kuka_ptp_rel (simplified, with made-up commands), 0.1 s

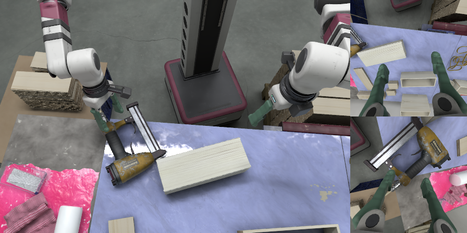R joints -20 81 89 -91 52 -58, 339 -486 119, 32 4 -95, 71 -68 21, 63. L joints 89 -8 29 -164 110 -148, 517 -84 286, 0 0 -100, 0 100 0, 100. Torso joints 719. Camera 697 -394 885, -37 12 -92, 28 96 1

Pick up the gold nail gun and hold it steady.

R: PTP_REL {A1 0.62, A2 -1.04, A3 -0.29, A4 -2.55, A5 -0.42, A6 7.36}
L: PTP_REL {A1 -0.04, A2 0.00, A3 0.09, A4 -0.01, A5 0.05, A6 0.01}
